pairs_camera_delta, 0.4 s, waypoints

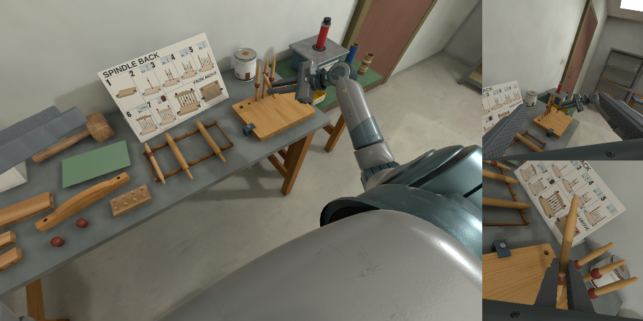R 115 -274 850, -75 -6 66, 14 -99 7, 13. L -280 -69 349, 58 -63 52, 75 17 -64, 128. Base. Camera 706, 0 -56 -83

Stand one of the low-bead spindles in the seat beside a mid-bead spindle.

R: position x=+62 y=-61 z=+43 rotation rx=-14.7 ry=-2.2 rz=+31.5 grip=-13 | L: position x=-1 y=+0 z=+0 rotation rx=+0.1 ry=+0.0 rz=+0.0 | base forward=+0 left=+0 turn_left=+0.0
